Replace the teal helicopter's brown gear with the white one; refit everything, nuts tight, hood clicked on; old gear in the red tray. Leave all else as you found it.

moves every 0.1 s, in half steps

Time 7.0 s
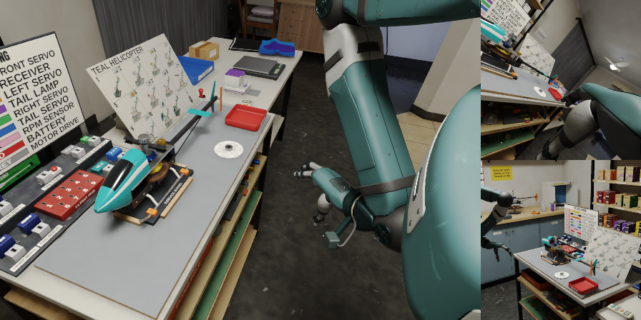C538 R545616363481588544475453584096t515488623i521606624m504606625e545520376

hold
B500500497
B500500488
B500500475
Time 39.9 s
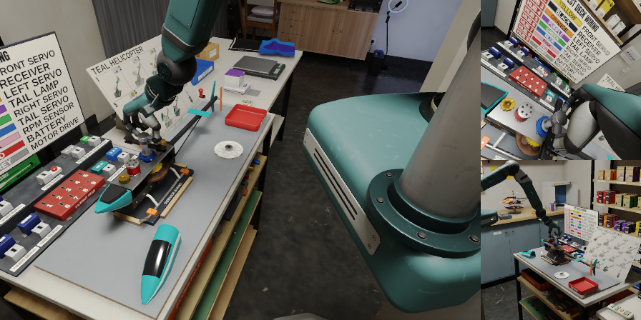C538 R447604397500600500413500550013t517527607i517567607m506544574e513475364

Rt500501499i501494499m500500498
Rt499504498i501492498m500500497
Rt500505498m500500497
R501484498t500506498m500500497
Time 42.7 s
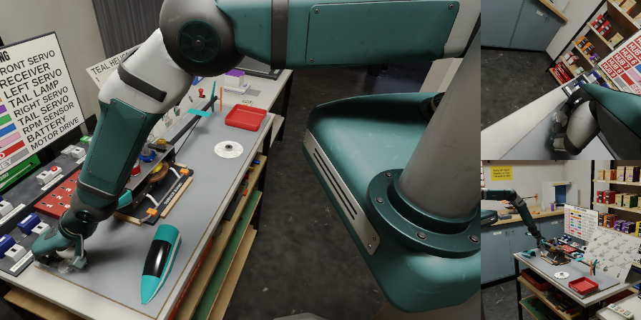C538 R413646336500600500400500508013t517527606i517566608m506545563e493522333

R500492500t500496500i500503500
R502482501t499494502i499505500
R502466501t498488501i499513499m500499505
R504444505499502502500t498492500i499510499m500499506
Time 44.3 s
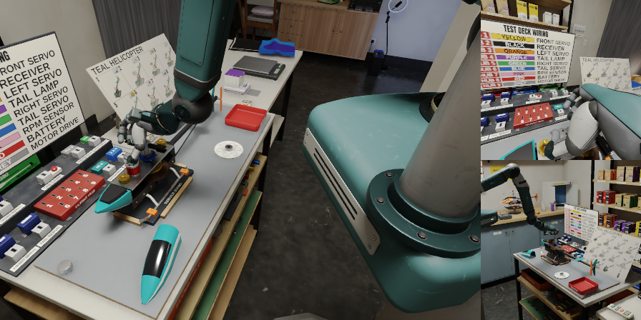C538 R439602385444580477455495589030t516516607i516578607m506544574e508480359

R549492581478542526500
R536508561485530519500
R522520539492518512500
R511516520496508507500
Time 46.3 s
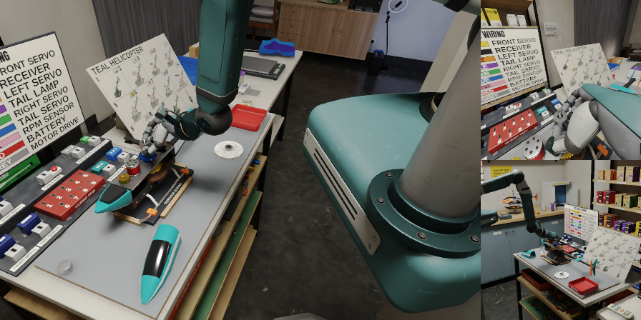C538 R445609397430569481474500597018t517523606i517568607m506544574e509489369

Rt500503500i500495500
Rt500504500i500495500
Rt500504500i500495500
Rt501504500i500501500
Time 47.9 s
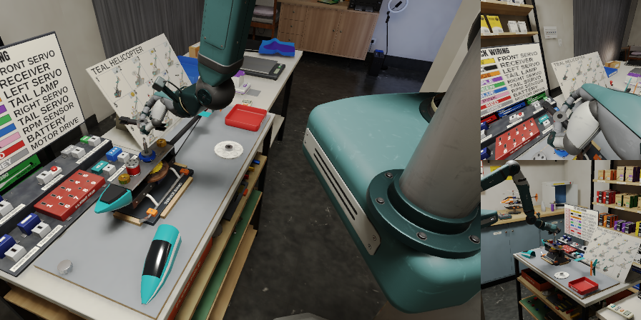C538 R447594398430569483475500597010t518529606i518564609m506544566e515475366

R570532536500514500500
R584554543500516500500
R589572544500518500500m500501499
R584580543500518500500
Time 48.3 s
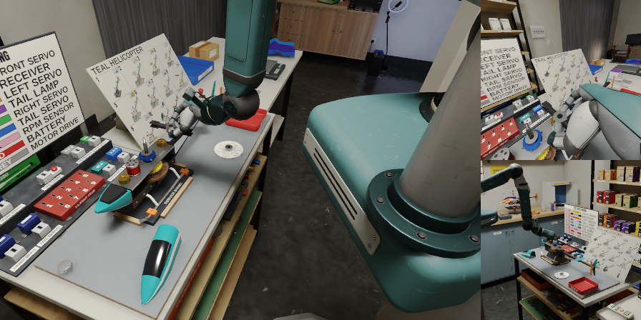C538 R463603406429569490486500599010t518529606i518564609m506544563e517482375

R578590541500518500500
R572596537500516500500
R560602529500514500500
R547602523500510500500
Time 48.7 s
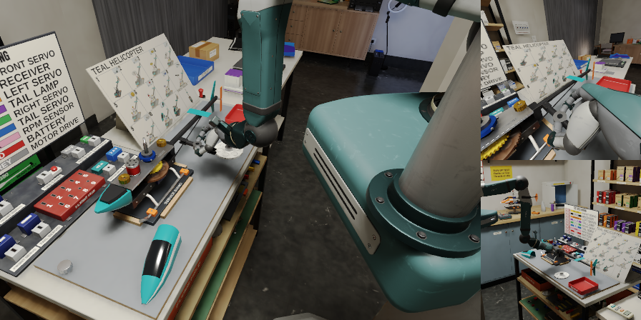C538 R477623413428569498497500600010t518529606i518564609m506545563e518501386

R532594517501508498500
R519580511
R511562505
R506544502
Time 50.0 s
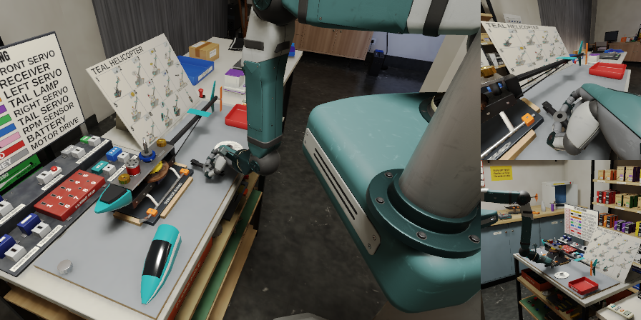C538 R482642416428570501501500600013t518527607i518566609m506545563e519520389

R500466500t497485502i498515499m500499505
R495448497499498497500t497490500i498512499m500500506
R486430493502492494500m500500506
R461414483504482483500t500500499i499501499m500500506
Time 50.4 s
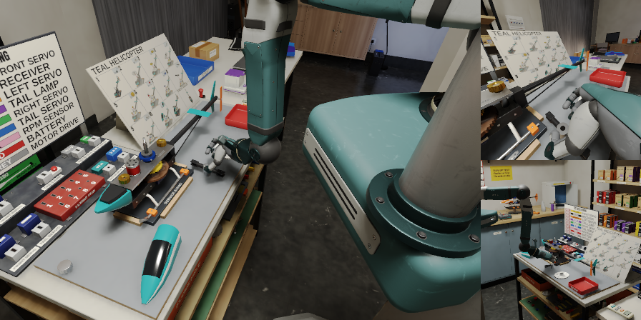C538 R481632415430571500499499600031t515515608i516579608m506545569e519509388

R440408471507470476500m500499505
R420414460510460468500
R411426456510454463500
R406440453511450462500m500500501
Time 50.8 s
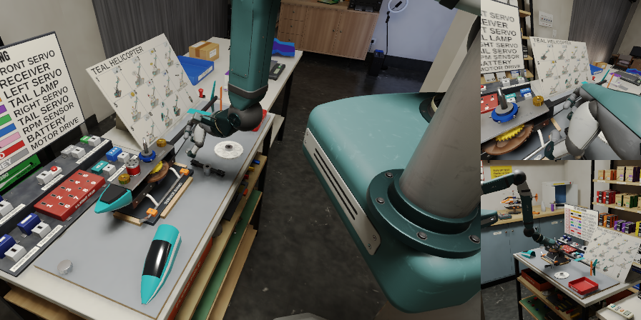C538 R467616408448585489473496596030t516516607i516578607m506544574e516487378

R406450453513450463500
R414464456513452467500
R423476460509458472500
R447500471506472480500
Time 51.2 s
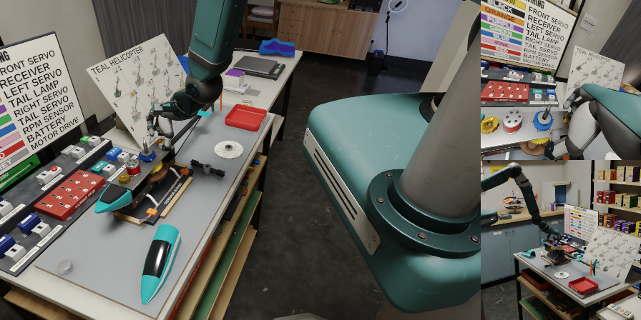C538 R451608399474595483442498581030t516516607i516578607m506544574e513479368

R468516483504482491500
R485518490502492497500
hold
hold
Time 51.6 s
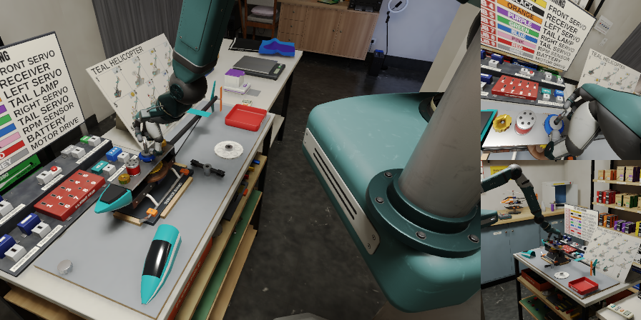C538 R447611397480597483435500576030t516516607i516578607m506544574e511481367

hold
R500512500t501503499i501495500
R500524500t501504499
R500526500t501505499i501495500
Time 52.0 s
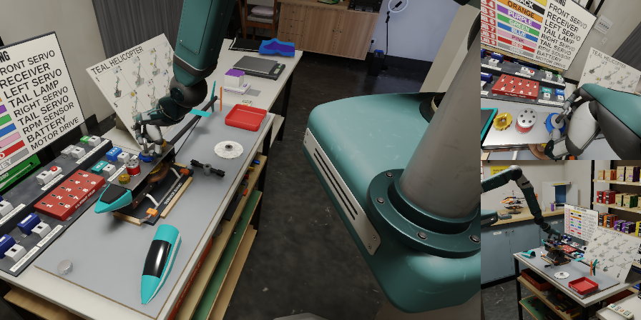C538 R447613397480597483435500576026t516518607i517575607m506544574e510483367

R500518500t500505500i500495500
R500508500i500495500
Rt500502500i500495500
Ri501495500
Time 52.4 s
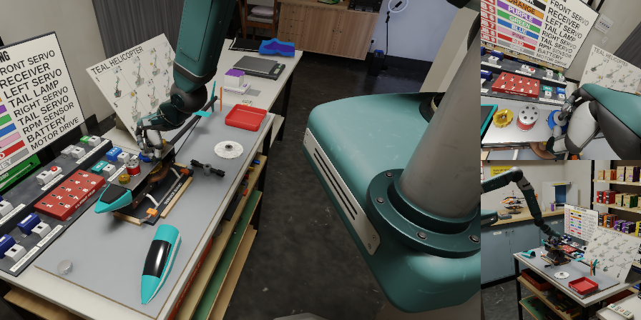C538 R447616397480597483435500576018t516523606i517569607m506544574e510485367

R502500501t501503500i501495500
Rt501503500i500498500
Rt501504500i500501500
Rt500504500
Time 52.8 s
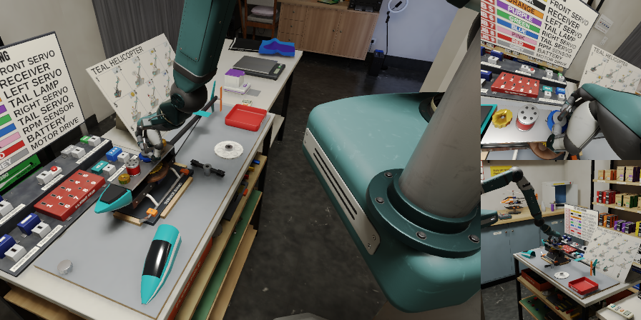C538 R447616397480597483435500576014t517526606i518567608m506544574e510485367

Rt500504500
Rt500500499i500498499
Rt500501499i500495499m500500498
Rm500500497
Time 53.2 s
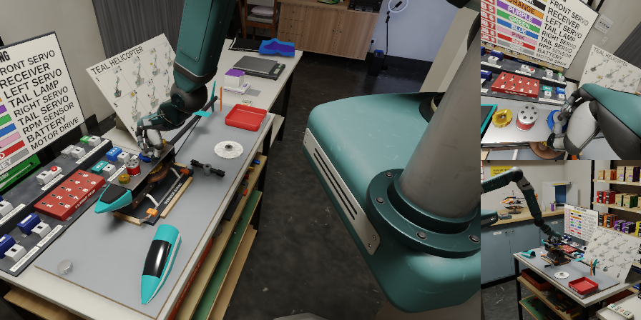C538 R447615397480597484435500576013t517527606i517566607m506544573e510485367

Rt500502499m500500497
R501494498t500503499m500500497
R500464500m500500497
R500432500t500503499i501495498m500500497
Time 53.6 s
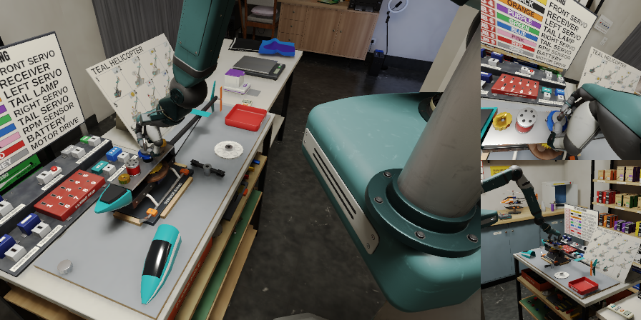C538 R447611397480597483435500576012t517528606i517566608m506544569e510483367

R500406500t500504499i501494498m500500497
R503404499m500500497
R513424506500502500500t500506498i501493497
R530456513498504499500m500501498
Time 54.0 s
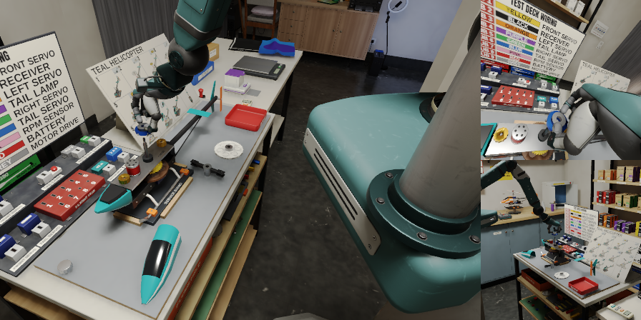C538 R449594398480597484436499577012t517528607i517565608m506544566e517469363

R560494526498510499500
R588524538500516500500t501507497m500501498
R605548545500520500500t501506497m500500498
R608560547500522500500t500505498i501494498m500500498
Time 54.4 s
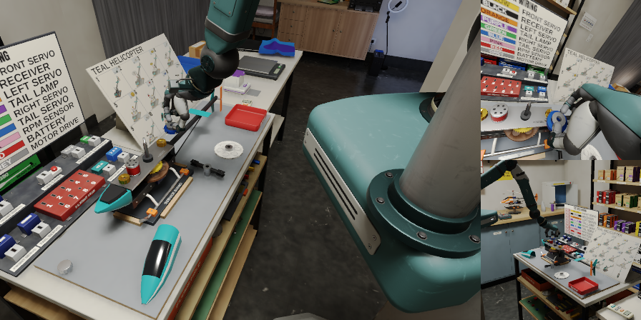C538 R466600405478597486446500584012t518528607i517565608m506545563e522468369

R608570547500522500500t500506498
R603576544500522500500i501493497
R599584543500522500500t500507497
R593592541501520498500
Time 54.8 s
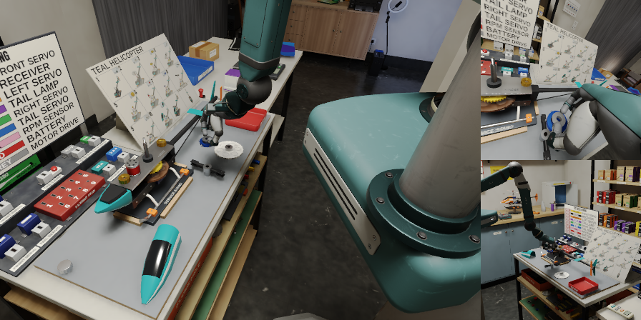C538 R486616414476596490459500591012t518528607i517565608m506545563e525478381

R580602535501518498500
R567608529500516500500
R549602521500512500500
R530588513
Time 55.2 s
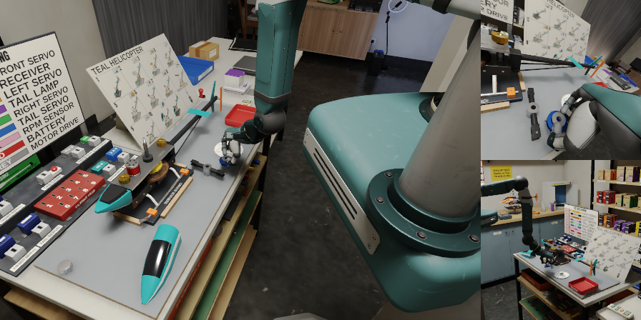C538 R498637419475597492469500595012t518528607i517565608m506545563e527497392

R514568507501502498500
R507550504
R503526502
Rt500506498
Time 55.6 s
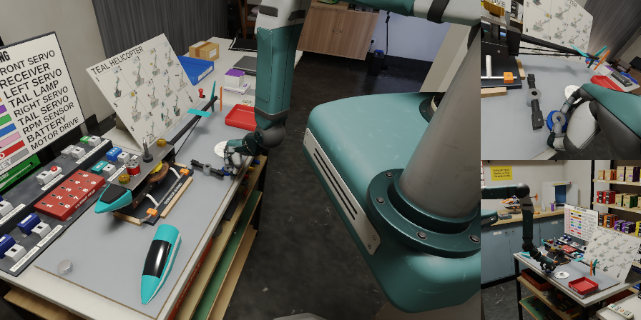C538 R499646420476597492469500595012t518528607i517565608m506545563e527508395

Rt500505498i501494498
R502502501
Ri501495498
Rt500502499i500498499
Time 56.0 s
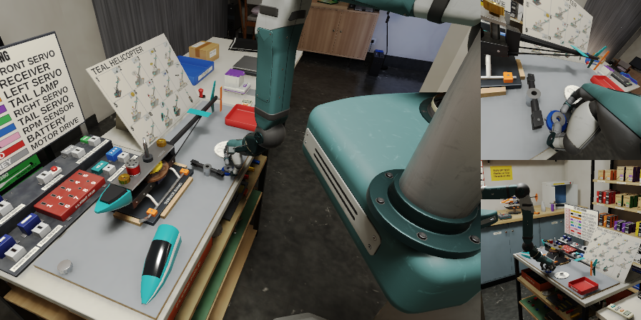C538 R499646420476597492469500595012t518527607i518565608m506545563e527508395

R500498500t500499500i500501500
R500484500t499496500i499503500
R498464499t499494500i499506500
R493438496500498500500t498487503i498514503m500499505
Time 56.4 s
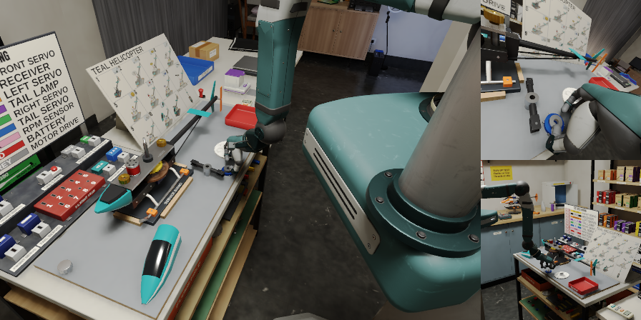C538 R499641420476597492469500595020t517522607i517570608m506545563e527505394

R483418489501494498500m500499506
R461402476503482495500m500500506
R438396463503472492500t499498500m500500506
R417400451504466491500m500500505
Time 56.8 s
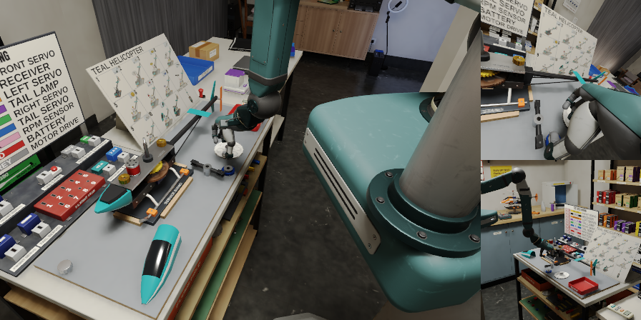C538 R490621414481598491456499590033t515513610i515580611m506544571e526486387

R404408442507460490500m500500504
R397420435507456490500
R389430432508456488500
R384438428510454490500
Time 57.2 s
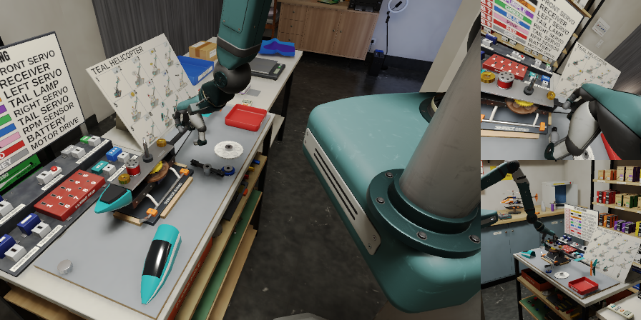C538 R470605402491599493431499572033t515513609i515580611m506544574e521472372

R384446426510454490500
R388454426508458491500
R398466433507462493500
R415480444508468496500
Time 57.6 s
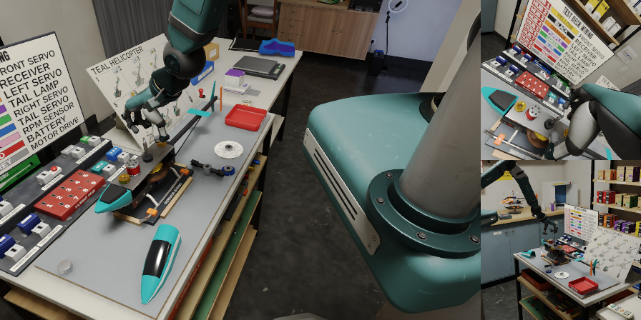C538 R449597388499600498413500549033t515513609i515580611m506544574e516468360

R434500455507476497500
R461534471504486498500
R485564487
R498570496
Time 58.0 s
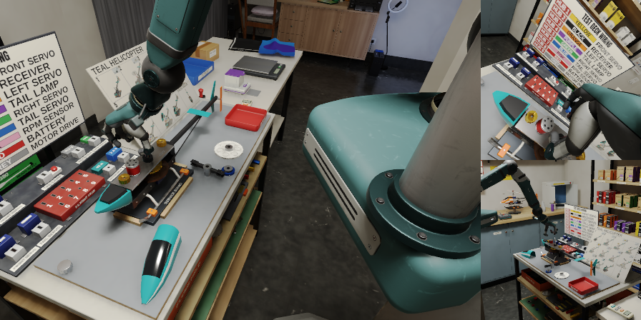C538 R442605384501600500409501541033t515513609i515580611m506544574e510474357

R501558498
R501534498
hold
hold
R502500501
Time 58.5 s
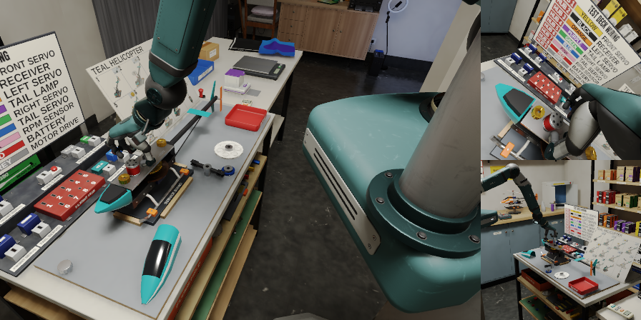C538 R442611384500600500409500541033t515513609i515580611m506544574e507480358

R502502501t501505497i501496497
R500512500
R500524500t501504498i501496498
R500526500t501505499i501495499
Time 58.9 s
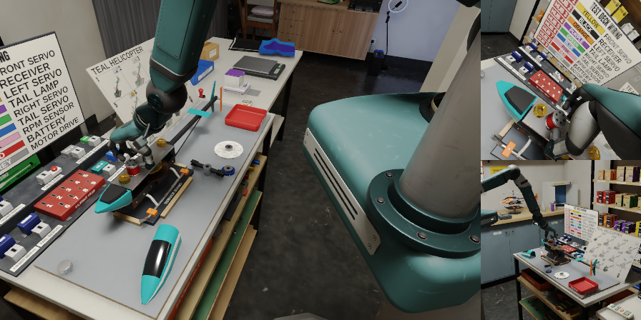C538 R442614384500600500409500541026t516518607i516575608m506544574e507482359

R500518500i501495500
R500510500i500495500
Rt500502500i500495500
Ri500495500
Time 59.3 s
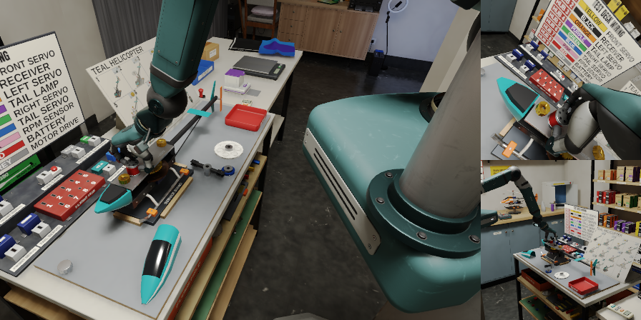C538 R442616384500600500409500541019t517523606i517569608m506544574e506485359

Rt500501500i501495500
Rt500503500i500501500
Rt501504500
Rt500501500i500497499
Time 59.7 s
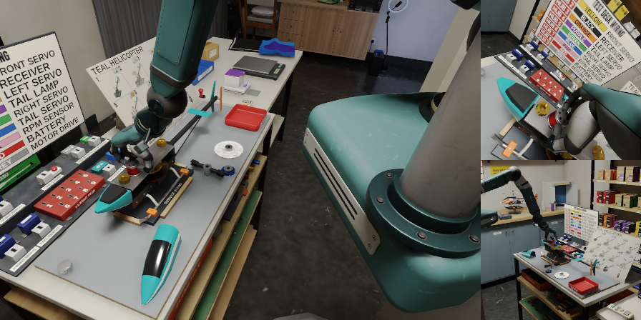C538 R442616384500600500409500541016t517525607i517569608m506544574e506485359

Rt500503499i501492498m500500498
Rt500506498i502489496m500500497
Rt501507497m500500497
Rt501509497i502491496m500500497
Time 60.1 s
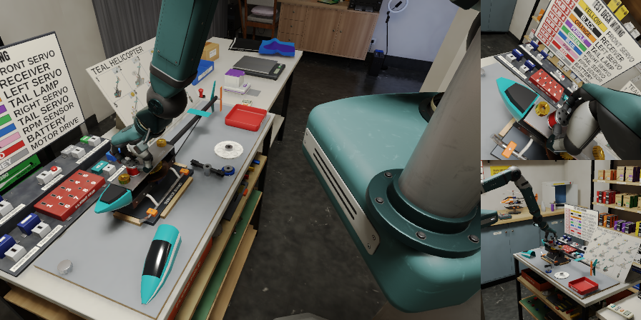C538 R442616384500600500409500541015t517525606i518566608m506544571e506485359

R501496498m500500497
R501490498m500500497
R501464498i501490496m500500497
R500436500
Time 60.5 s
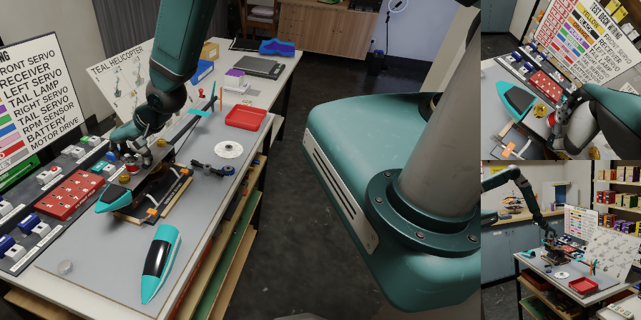C538 R442611384500600500409500541014t517526607i517566608m506544567e507482359

R500416500m500500497
R499416497500500500500
R487436484500496500500m500500497
R472466466500492500500
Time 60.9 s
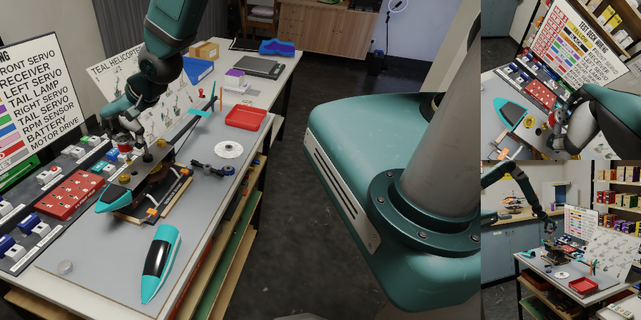C538 R440597382500600500408499539014t518526607i517566608m506544564e512471356

R450498442500486500500
R433520421498482499500
R424538409498480499500
R424550409500480500500
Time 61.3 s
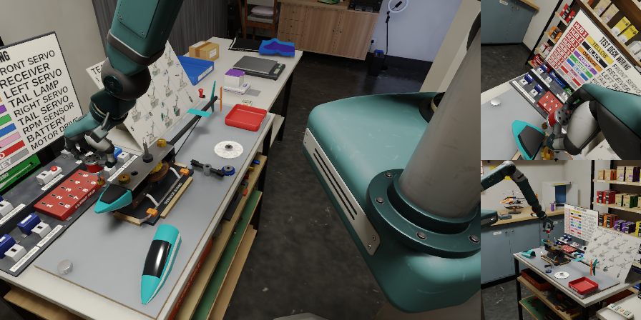C538 R427602366501600500404501527014t518526607i517566608m506544563e506476349

R427560412500482500500
R432570415499482502500
R440582425501486503500
R451592437501488503500
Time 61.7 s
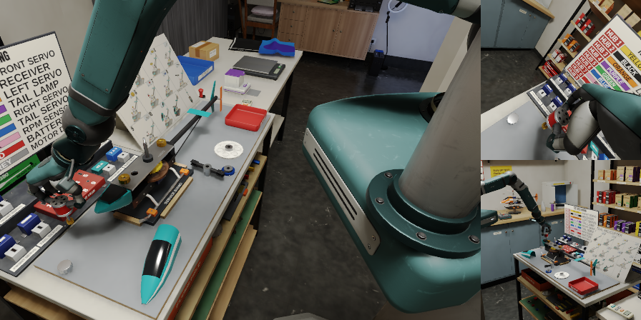C538 R414617350501600500401501516014t518526607i517566608m506544563e497493341

R469590460
R485584480499496502500
R496566492
R499548497
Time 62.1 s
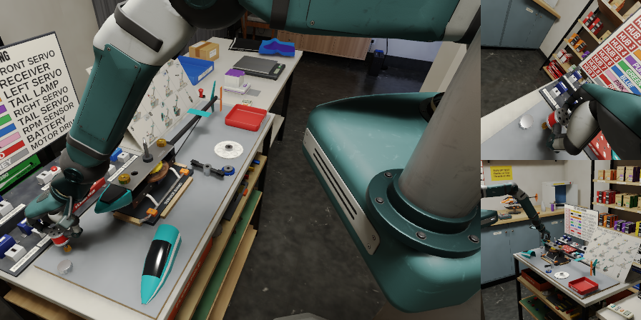C538 R410633346501600500401501513014t518526607i517566608m506544563e493510338

R503524499
R502508501
R502500501
hold
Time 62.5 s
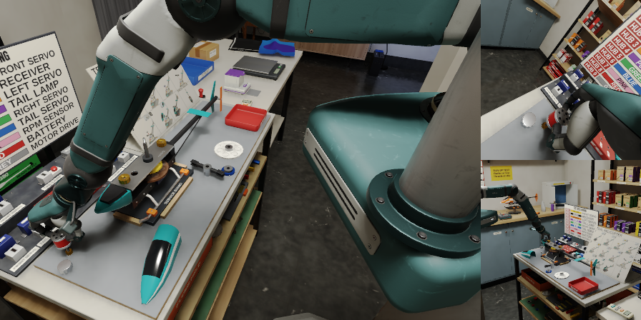C538 R410635346500600500401500514014t518526607i517566608m506544563e493513339

Rt499506498i501492497m500501500
R500500500500500500500t500502499i501497499
R500498500t500499500i500501500m500499500
Rt500496500i500503500m500499500
